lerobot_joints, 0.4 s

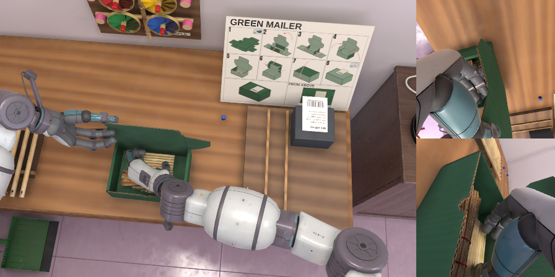R joints 73 19 -87 94 16 -47 12, 711 176 877, 59 -10 -80, 30 95 10, 56, tips 18 20 153, 30 96 154, 6 96 154. L joints 73 54 -55 84 105 -83 128, 744 263 1080, 14 -95 -29, 22 -26 94, 56, tips 22 -20 153, 30 -96 154, 6 -96 154. Torso joints 539. Base. Camera 372 -8 2100, 32 1 -95, 2 -100 0
{"right_j1.pos": 72.6, "right_j2.pos": 19.2, "right_j3.pos": -87.5, "right_j4.pos": 94.2, "right_j5.pos": 16.2, "right_j6.pos": -46.6, "right_j7.pos": 12.4, "right_grip.pos": 47, "right_thumb_x.pos": 17.5, "right_thumb_y.pos": 20.3, "right_thumb_z.pos": 152.7, "right_index_x.pos": 30.0, "right_index_y.pos": 96.3, "right_index_z.pos": 154.4, "right_middle_x.pos": 5.6, "right_middle_y.pos": 96.4, "right_middle_z.pos": 154.5, "left_j1.pos": 72.6, "left_j2.pos": 53.7, "left_j3.pos": -54.7, "left_j4.pos": 83.7, "left_j5.pos": 105.4, "left_j6.pos": -83.4, "left_j7.pos": 128.0, "left_grip.pos": 47, "left_thumb_x.pos": 21.7, "left_thumb_y.pos": -19.5, "left_thumb_z.pos": 153.2, "left_index_x.pos": 29.8, "left_index_y.pos": -95.7, "left_index_z.pos": 154.5, "left_middle_x.pos": 5.6, "left_middle_y.pos": -96.1, "left_middle_z.pos": 154.4, "t1.pos": 539.3, "forward.pos": 0.0, "left.pos": 0.0, "turn_left.pos": 0.0}

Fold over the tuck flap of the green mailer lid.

{"right_j1.pos": 72.2, "right_j2.pos": 19.2, "right_j3.pos": -87.5, "right_j4.pos": 93.4, "right_j5.pos": 16.2, "right_j6.pos": -45.4, "right_j7.pos": 12.5, "right_grip.pos": 48, "right_thumb_x.pos": 33.3, "right_thumb_y.pos": 18.8, "right_thumb_z.pos": 153.8, "right_index_x.pos": 31.6, "right_index_y.pos": 95.9, "right_index_z.pos": 154.5, "right_middle_x.pos": 5.6, "right_middle_y.pos": 96.1, "right_middle_z.pos": 154.4, "left_j1.pos": 65.1, "left_j2.pos": 59.1, "left_j3.pos": -50.6, "left_j4.pos": 92.3, "left_j5.pos": 102.9, "left_j6.pos": -69.8, "left_j7.pos": 116.4, "left_grip.pos": 47, "left_thumb_x.pos": 21.0, "left_thumb_y.pos": -20.2, "left_thumb_z.pos": 153.2, "left_index_x.pos": 30.1, "left_index_y.pos": -95.8, "left_index_z.pos": 154.5, "left_middle_x.pos": 5.7, "left_middle_y.pos": -96.2, "left_middle_z.pos": 154.3, "t1.pos": 538.1, "forward.pos": -0.1, "left.pos": 0.0, "turn_left.pos": 0.0}
